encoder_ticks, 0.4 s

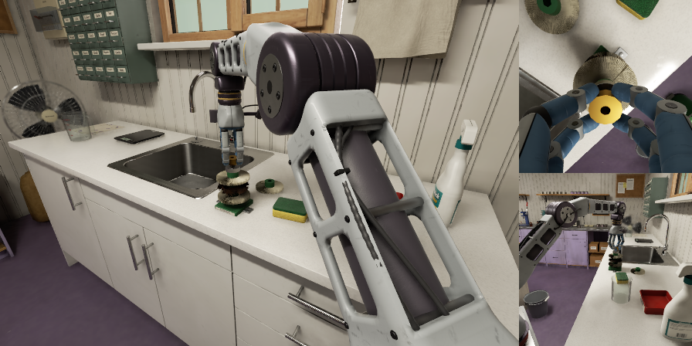R joints -6 40 52 0 88 -169, 987 76 155, 0 1 -100, -100 8 0, 12, tips 19 -14 145, 18 14 146, -18 14 145, -18 -15 146. Torso joints 311. Base. Head -14 24. Camera 331 167 407, 88 -23 -41, -25 -97 0
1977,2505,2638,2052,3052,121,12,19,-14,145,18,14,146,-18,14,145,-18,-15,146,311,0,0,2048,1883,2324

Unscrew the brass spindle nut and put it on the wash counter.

1977,2504,2637,2053,3051,282,15,19,-15,145,18,15,146,-18,15,146,-18,-16,146,311,0,0,2048,1885,2324
